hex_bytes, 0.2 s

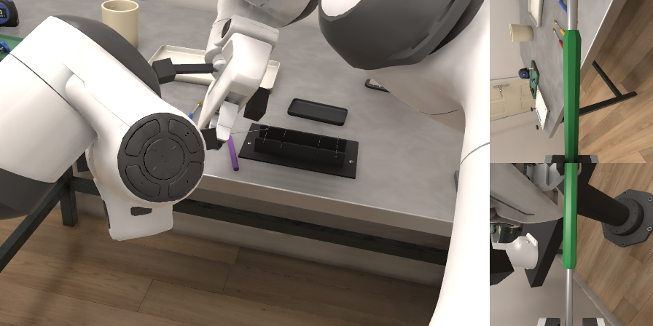R -3 387 638, -14 58 -80, -24 77 60, 16. L -127 381 582, -30 51 81, 19 86 -47, 8. Camera 516, 5 56 83, 100 -8 0

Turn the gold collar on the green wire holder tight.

8077FB7BA800800800CBF8007F78017487F3812FFF
